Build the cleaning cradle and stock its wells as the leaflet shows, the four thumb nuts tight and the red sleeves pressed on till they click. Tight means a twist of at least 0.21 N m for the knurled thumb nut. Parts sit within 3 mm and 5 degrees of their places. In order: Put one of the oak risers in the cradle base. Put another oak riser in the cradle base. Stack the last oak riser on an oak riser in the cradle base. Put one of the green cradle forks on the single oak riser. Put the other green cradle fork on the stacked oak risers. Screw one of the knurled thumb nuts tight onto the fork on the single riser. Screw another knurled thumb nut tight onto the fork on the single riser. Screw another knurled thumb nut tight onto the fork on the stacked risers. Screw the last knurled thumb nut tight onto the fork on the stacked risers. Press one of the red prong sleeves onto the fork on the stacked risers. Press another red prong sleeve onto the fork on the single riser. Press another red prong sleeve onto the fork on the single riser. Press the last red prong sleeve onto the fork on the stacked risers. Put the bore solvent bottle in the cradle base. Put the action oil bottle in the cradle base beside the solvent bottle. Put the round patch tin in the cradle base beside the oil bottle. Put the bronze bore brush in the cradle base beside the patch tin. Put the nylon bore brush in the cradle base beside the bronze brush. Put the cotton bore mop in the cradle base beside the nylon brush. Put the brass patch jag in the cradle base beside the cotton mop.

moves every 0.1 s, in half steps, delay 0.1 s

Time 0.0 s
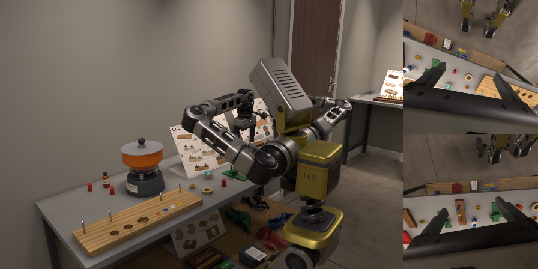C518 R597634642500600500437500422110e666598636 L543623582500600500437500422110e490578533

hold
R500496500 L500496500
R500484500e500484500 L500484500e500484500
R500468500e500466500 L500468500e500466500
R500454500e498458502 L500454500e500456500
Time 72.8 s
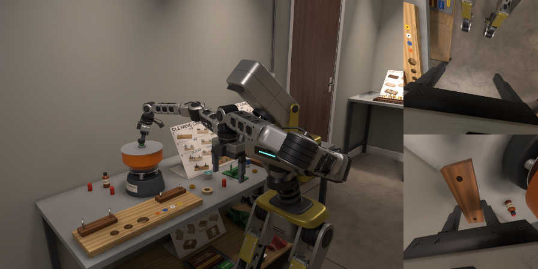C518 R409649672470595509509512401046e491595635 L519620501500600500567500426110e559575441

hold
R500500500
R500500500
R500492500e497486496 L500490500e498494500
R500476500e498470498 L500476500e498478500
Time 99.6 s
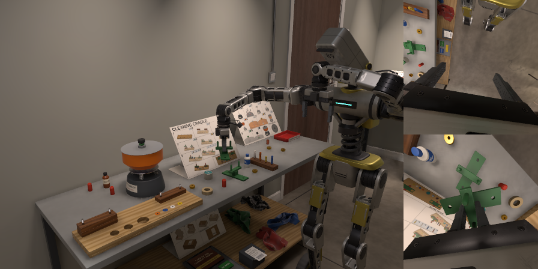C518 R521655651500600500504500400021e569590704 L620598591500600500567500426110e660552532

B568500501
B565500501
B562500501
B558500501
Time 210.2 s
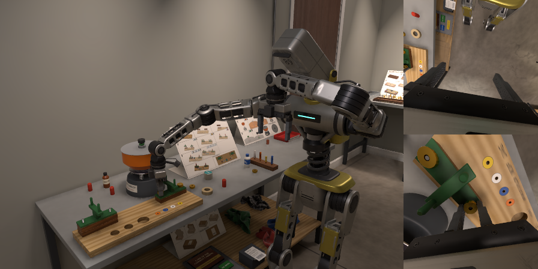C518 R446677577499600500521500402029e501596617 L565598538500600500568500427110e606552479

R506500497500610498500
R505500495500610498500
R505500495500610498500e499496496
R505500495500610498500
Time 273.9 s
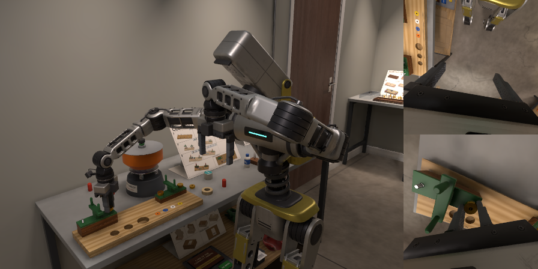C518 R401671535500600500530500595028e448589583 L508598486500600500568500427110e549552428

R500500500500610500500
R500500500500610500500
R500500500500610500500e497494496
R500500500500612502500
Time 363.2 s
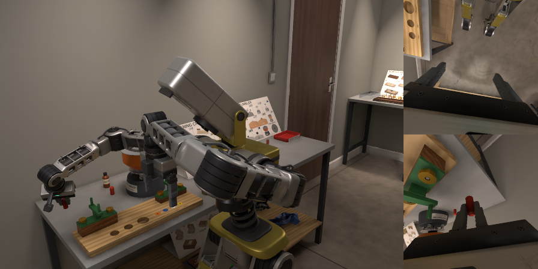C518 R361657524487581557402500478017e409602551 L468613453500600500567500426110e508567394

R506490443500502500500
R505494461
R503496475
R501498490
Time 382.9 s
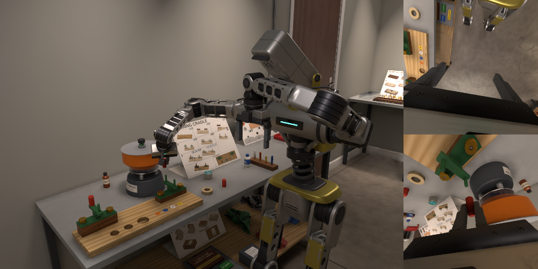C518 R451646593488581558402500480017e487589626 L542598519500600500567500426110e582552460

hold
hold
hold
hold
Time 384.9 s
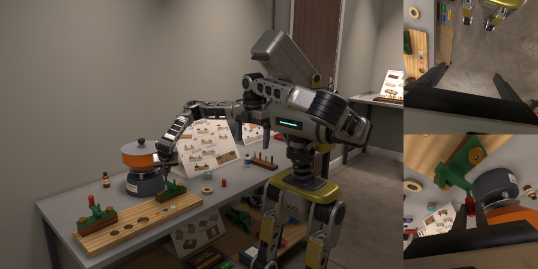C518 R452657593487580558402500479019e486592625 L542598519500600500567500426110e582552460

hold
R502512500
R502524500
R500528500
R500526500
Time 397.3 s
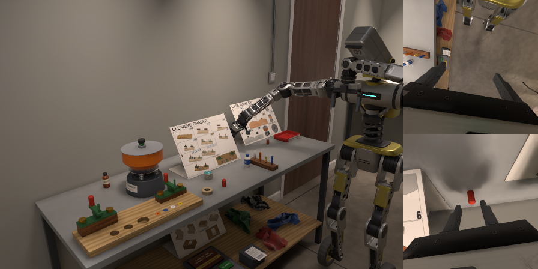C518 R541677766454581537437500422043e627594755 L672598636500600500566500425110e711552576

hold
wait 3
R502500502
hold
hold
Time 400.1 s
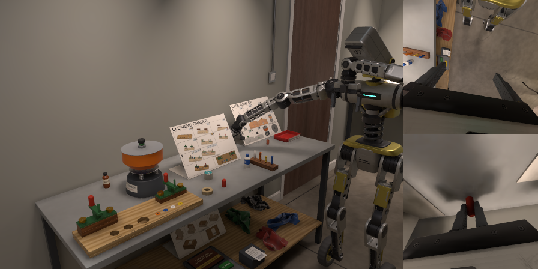C518 R533685772454581537437500422017e620608741 L672598636500600500566500425110e711552576

R510418484500498498500
R518412469498496498500
R524414454498496500500
R530424441500494500500
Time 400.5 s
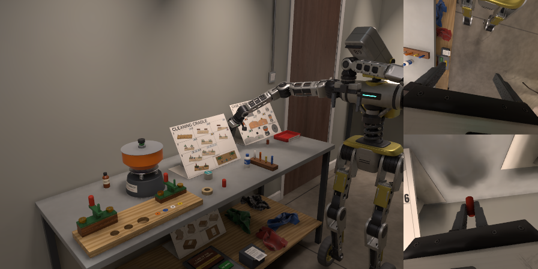C518 R536668767454581536439500421017e625594753 L672598636500600500566500425110e711552576

R535434431500492498500
R540446424500492498500
R543456417500492498500
R546466413500492498500
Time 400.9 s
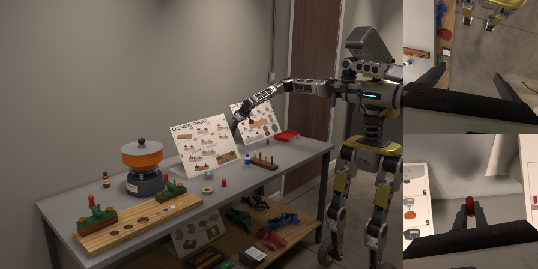C518 R544654752452581533443500418017e632587762 L672598636500600500566500425110e711552576

R546474411500492498500
R548478410498492498500
R548484408497492496500
R547488406500490498500
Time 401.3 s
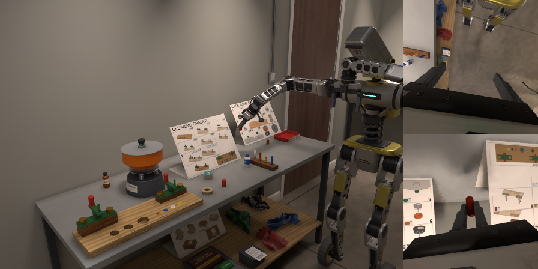C518 R556648731451582529449500414017e634586763 L672598636500600500566500425110e711552576

R547492405500490498500
R550494408500490498500
R550496408500490498500
R548498408500492498500
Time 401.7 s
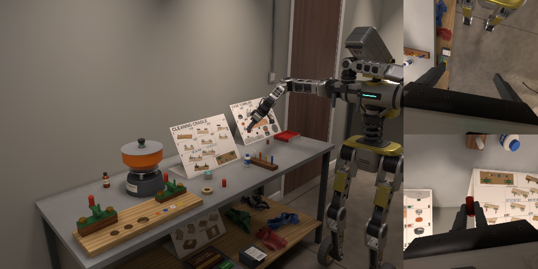C518 R566646713449582526455500411017e631587760 L672598636500600500566500425110e711552576

R546500411500492498500e464512461
R543502417500492500500e466506458
R538500428500492500500
R532500441500494500500
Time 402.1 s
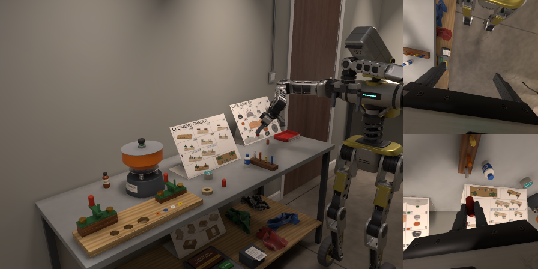C518 R576646694448582523460500408017e624589752 L672598636500600500566500425110e711552576

R526500452498496500500
R518500467498496498500
R509500481
R505500491
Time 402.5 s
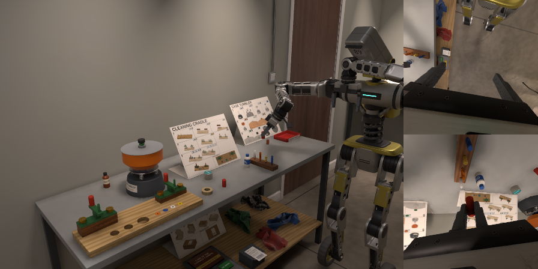C518 R581646685448583520464500407017e619591745 L672598636500600500566500425110e711552576

hold
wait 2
B501500500
B507500500
B515500500
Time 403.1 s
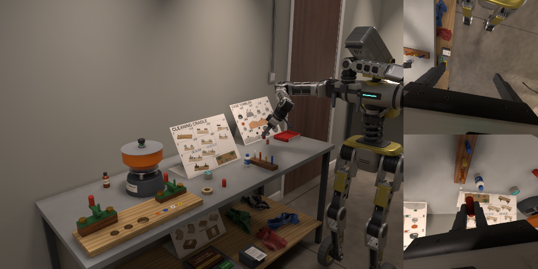C518 R581646685448583520464500407017e619591745 L672598636500600500566500425110e711552576

R497502496502500500500 B523500500
B531500501
B538500501
B545500500
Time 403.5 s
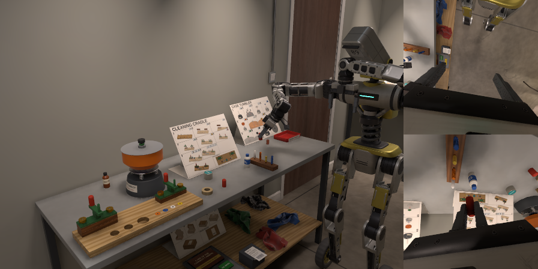C518 R574646678448583521464500407017e612591738 L665598630500600500566500425110e704552570

B551500500
B556500501
B560500501
B564500501
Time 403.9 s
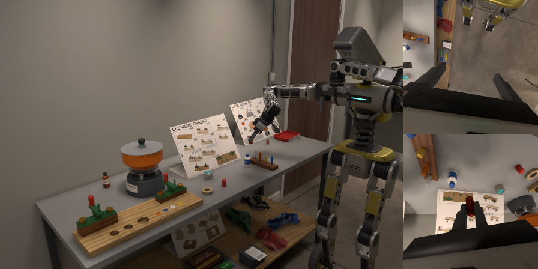C518 R558646663448583521464500407017e595591723 L649598615500600500566500425110e688552556

B567500501
B569500501
B570500501
B570500501
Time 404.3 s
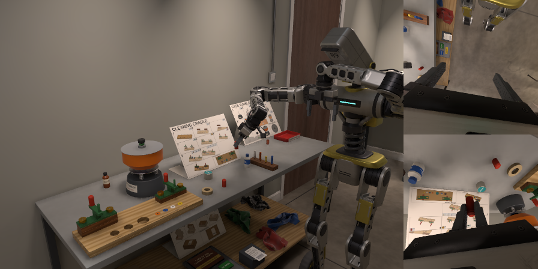C518 R536646644448583520464500407017e573591703 L627598596500600500567500425110e667552536

B569500501
B568500501
B566500500
B562500500
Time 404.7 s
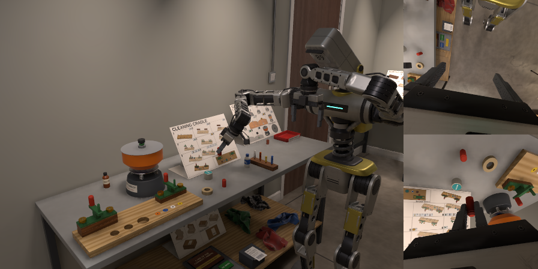C518 R513646623448583520464500407017e550591683 L604598575500600500567500426110e644552516

B558500501
B553500501
B547500501
B541500500
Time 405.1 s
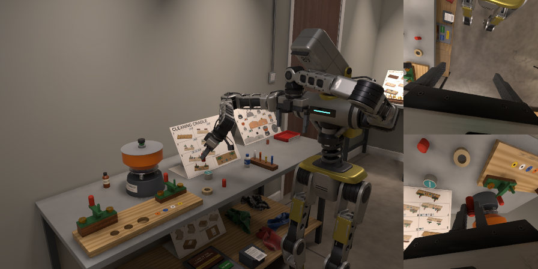C518 R493646605448583520464500407017e531591665 L585598558500600500567500426110e625552499

B534500500
B526500500
B519500501
B511500501
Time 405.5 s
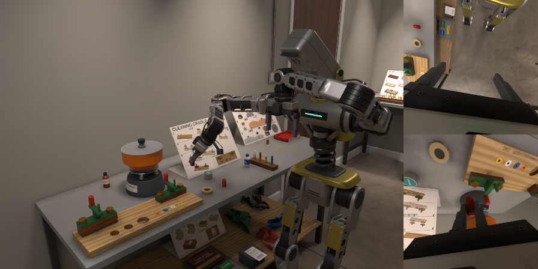C518 R482646595448583520464501407017e519591655 L573598547500600500567500426110e614552488

hold
hold
R491498493500494500500
R475500481500488500500
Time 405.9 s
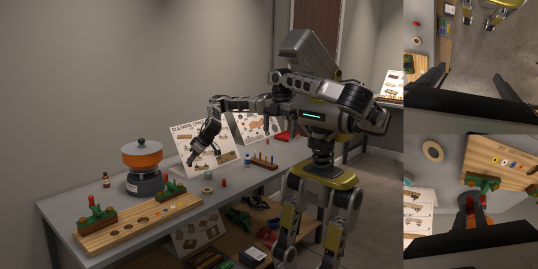C518 R480646593448583520465500406017e517591653 L572598546500600500567500426110e612552486

R459500469500480502500
R451500465498476502500
R449500465499474504500
R451502467501476504500
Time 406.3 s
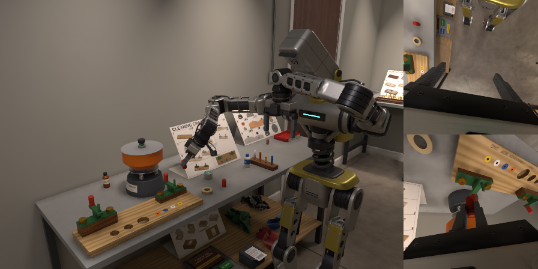C518 R472646587445582513477500403017e516592650 L572598546500600500567500426110e612552486

R460510471501480504500
R471518478498484502500
R484522488500490502500
R493520495
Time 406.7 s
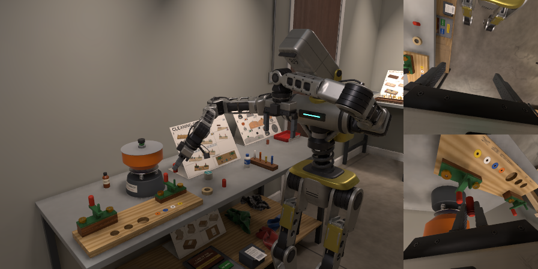C518 R463648581442581504493500400017e514593647 L571598546500600500567500426110e612552486

hold
R500504500
hold
hold
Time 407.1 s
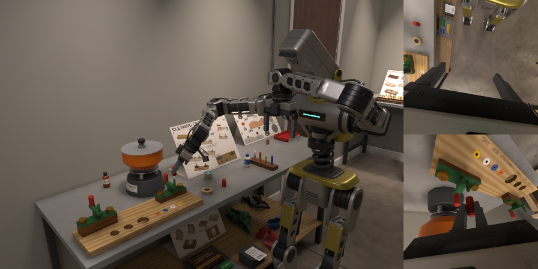C518 R462651580441581503494500400017e514594647 L571598546500600500567500426110e612552486

hold
hold
hold
R498500498
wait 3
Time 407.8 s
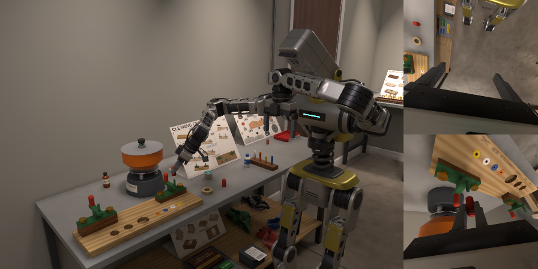C518 R462651580441581504494500400017e514594646 L571598546500600500567500426110e612552486

R502512500
R504522501498500498500
R502524502
R500520502500500500500
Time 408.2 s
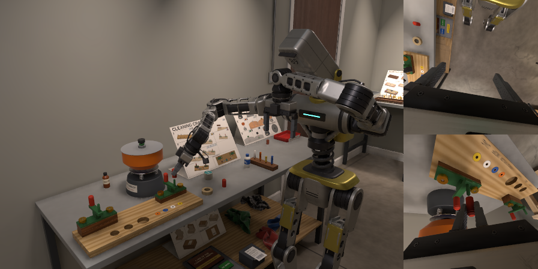C518 R463654580442581503494499400017e514595646 L571598546500600500567500426110e612552486

R500516500
R500510500
R500506500
hold
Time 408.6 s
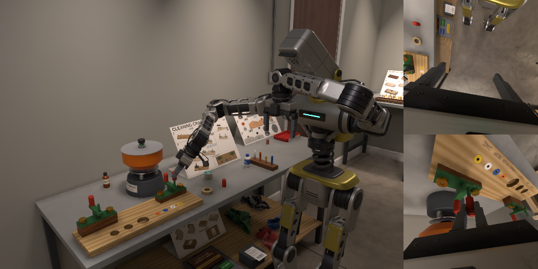C518 R462656580441581503494499400017e514596646 L571598546500600500567500426110e612552486

hold
hold
R502514500
R502526500
R502532500e497502492
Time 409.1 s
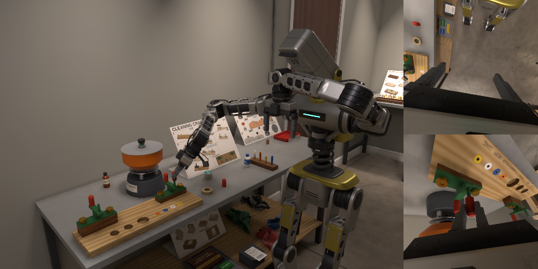C518 R462657580441581503494499400019e514596646 L572598546500600500567500426110e612552486

R502528500
R502518500
R502512500
R502508500
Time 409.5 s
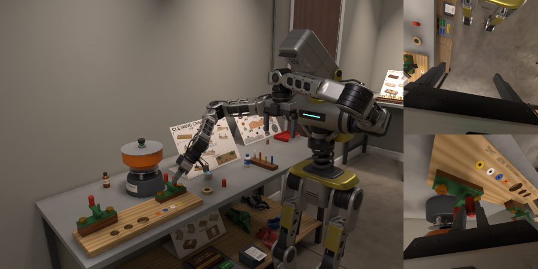C518 R462663580442581503494500400020e514597645 L571598546500600500567500426110e612552486

hold
hold
hold
R502498500500500500513
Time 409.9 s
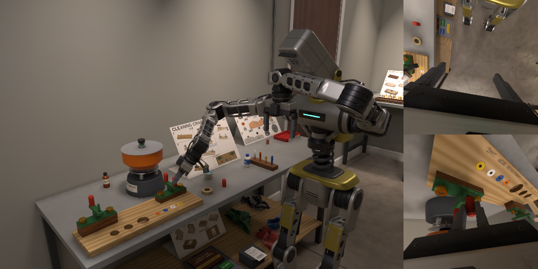C518 R462664580441581503494500400020e514598644 L571598546500600500567500426110e612552486

hold
hold
hold
R498500500500500498500
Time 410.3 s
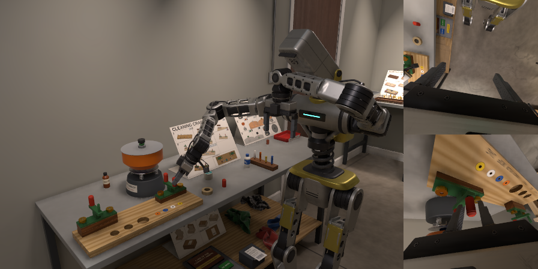C518 R463664580441581503494500400033e514598644 L571598546500600500567500426110e612552486

R498502500499500492500
R500502500500500484500
R502502500499500476500
R502504500498500468500
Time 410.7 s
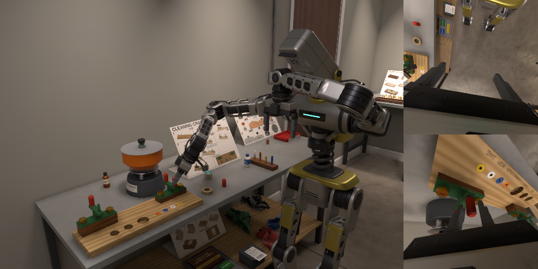C518 R463664580449586503494500400033e514597644 L571598546500600500567500426110e612552486

R502504500497500464500
R502504500497500462500
R502502500497500462500
R504502499497500464500
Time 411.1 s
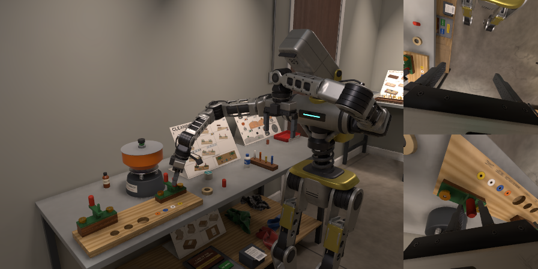C518 R463665580474596501494500400033e512597641 L571598546500600500567500426110e612552486

R504500497498500470500
R502500498498500474500
R502500500499500480500
R502500500500500486500
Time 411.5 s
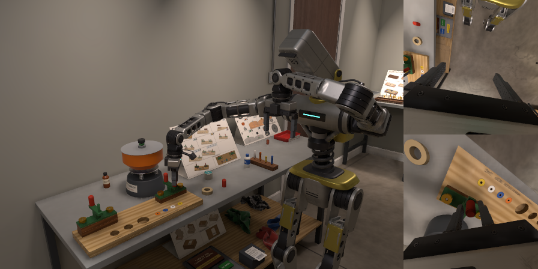C518 R463665579496600499494499400033e511597636 L571598546500600500567500426110e612552486

hold
hold
R500502502500500500500
R500502502500500500467
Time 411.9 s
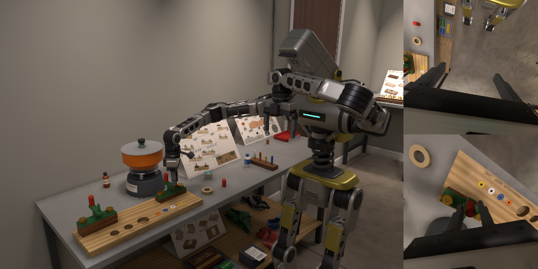C518 R464665579500600500494500400033e510598633 L571598546500600500567500426110e612552486

hold
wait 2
R500504500
R500512500
R500518500
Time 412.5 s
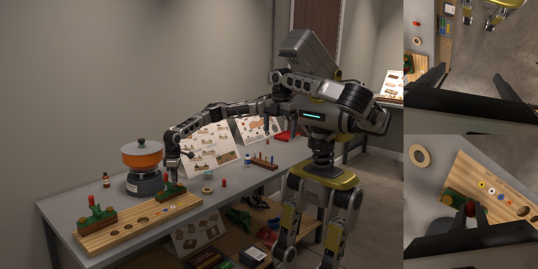C518 R464665580500600500494500400020e510598633 L572598546500600500567500426110e612552486

R500526500
R500528500
R500528500
R500522500
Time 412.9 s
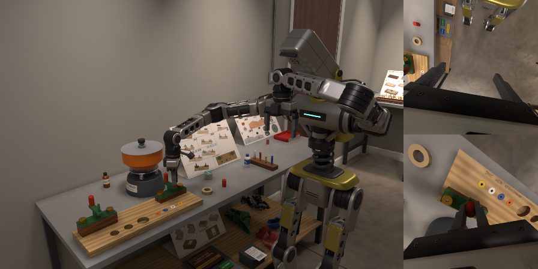C518 R464666580500600500494500400020e510598633 L572598546500600500567500426110e612552486

R500512500
R500504500
R500498500
R500494500
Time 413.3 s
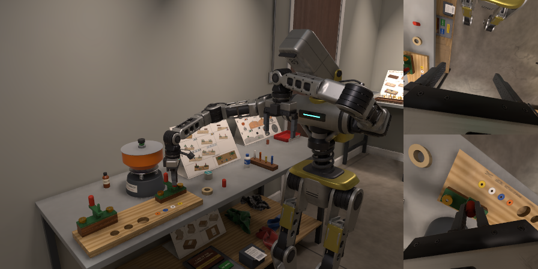C518 R464666580500600500494500400020e511598633 L571598546500600500567500426110e612552486

hold
hold
R500494500500500500512
hold
hold
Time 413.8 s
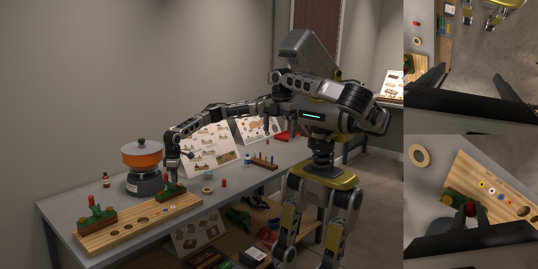C518 R464665580500600500494500400033e511598634 L571598546500600500567500426110e612552486

hold
R500498500
R500480500
R502458500
R506446503500498500500e500472514
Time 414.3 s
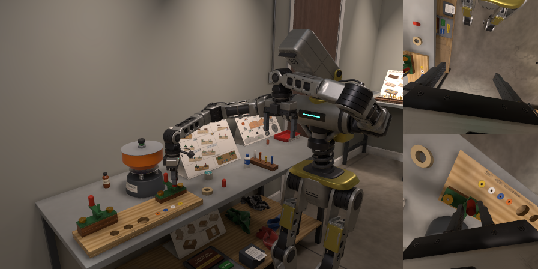C518 R464663580500600500494500400032e511597634 L571598546500600500567500426110e612552486

R518444510500496500510
R544456526500494500500
R568472541500492500500
R579488547500490498500
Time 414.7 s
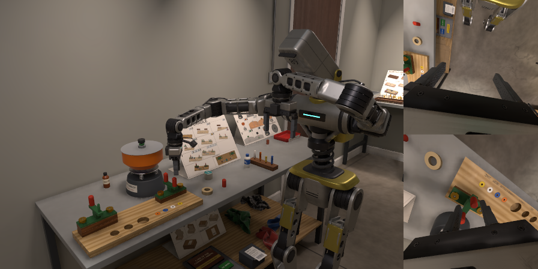C518 R468652582499600499497499400042e512592641 L571598546500600500567500426110e612552486

R579498545500490498500
R570502539500492498500
R555500531500492498500
R539500521
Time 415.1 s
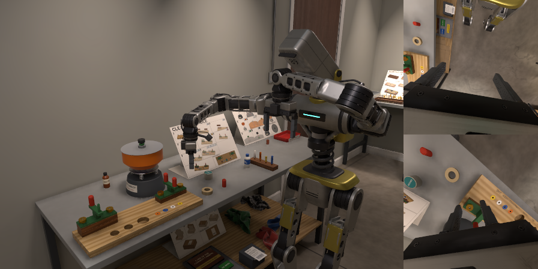C518 R485650592500600499504499400042e519590656 L571598546500600500567500426110e612552486

R524502513
R511502507502498500500
hold
hold
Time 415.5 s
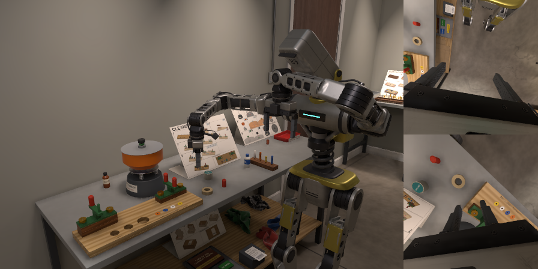C518 R490650596500600500507500400042e522589661 L571598546500600500567500426110e612552486

hold
B497500500
B485500500
B468500500
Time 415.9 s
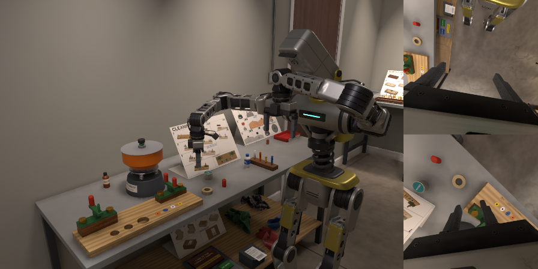C518 R492651597500600500507500400042e523589662 L573598547500600501567500426110e614552488

B455500500
B449500500
B451500500
B460500500
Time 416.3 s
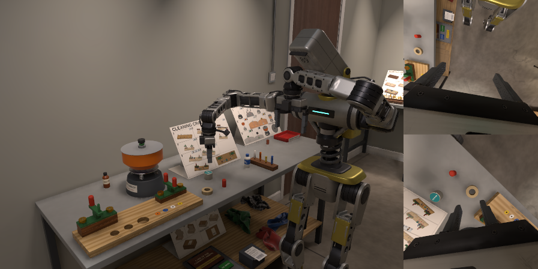C518 R506650609500600500507500400042e535589672 L587598560500600500567500426110e625552498

B474500500
B490500500
hold
hold
